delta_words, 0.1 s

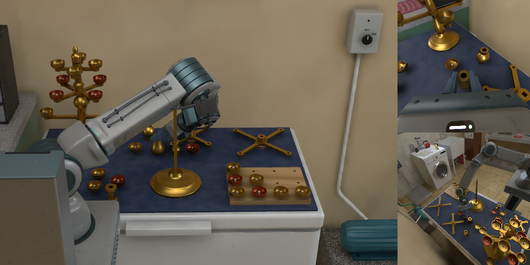R -120 939 1654, -69 61 38, 49 1 87, 27. Base. Camera 1019, 1 49 87, 100 -1 0

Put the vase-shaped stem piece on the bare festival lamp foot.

R up 11 tipaway 0 close 27 B500500500
